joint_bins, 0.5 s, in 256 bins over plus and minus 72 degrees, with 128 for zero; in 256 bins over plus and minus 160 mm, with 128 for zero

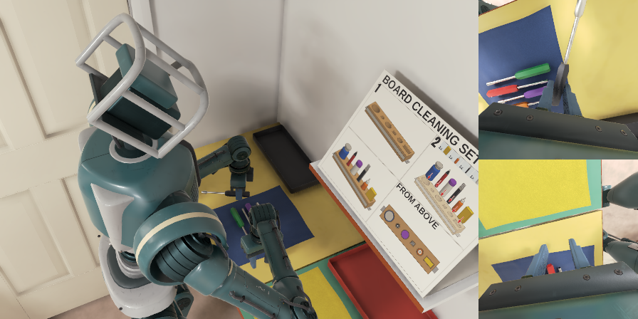R joints 42 29 -81 113 46 -92 -10, 306 -72 845, 0 -2 -100, -100 -1 0, 41. L joints 0 0 -7 112 0 -112 -22, 354 190 843, 0 0 -100, 48 88 0, 19. Torso joints 492. Base. Camera -68 -767 2078, 28 64 -72, 91 -41 -1

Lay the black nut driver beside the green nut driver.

127 132 128 132 127 128 129 95 132 135 76 130 136 127 92 1 127 128 128 128
